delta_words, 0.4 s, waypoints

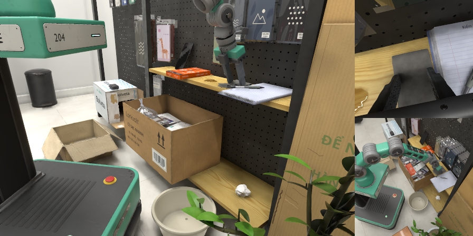R 234 195 912, 34 91 25, 59 0 -81, 52. Camera 785, 0 36 93, 100 0 0

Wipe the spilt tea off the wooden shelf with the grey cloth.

R left 1 down 5 tipaway 0 close 10
